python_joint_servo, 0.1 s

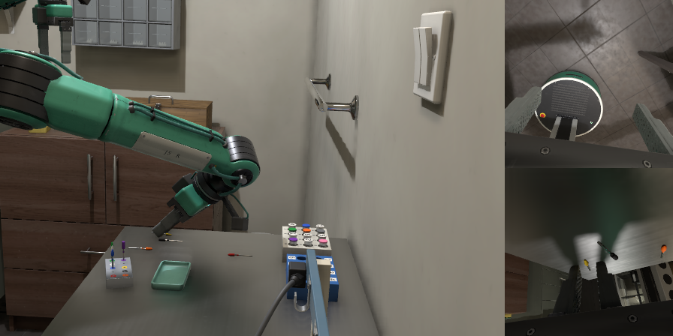R joints 83 60 -108 47 137 -101 45, 556 -565 16, -31 63 -71, -90 -45 0, 19. L joints 102 6 -77 78 -81 106 -105, 574 -71 306, 0 0 -100, 0 -100 0, 110. Torso joints 586. Camera -43 -1442 392, 67 71 -23, 73 -68 4
right.servo_j([1.443, 1.042, -1.893, 0.817, 2.399, -1.756, 0.794])
right.gripper.move(0.019)
left.servo_j([1.782, 0.098, -1.351, 1.369, -1.408, 1.844, -1.826])
left.gripper.move(0.110)
torso.move(0.586)

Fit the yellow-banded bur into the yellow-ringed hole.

right.servo_j([1.440, 1.039, -1.893, 0.812, 2.400, -1.759, 0.791])
right.gripper.move(0.002)
left.servo_j([1.782, 0.098, -1.351, 1.368, -1.408, 1.844, -1.827])
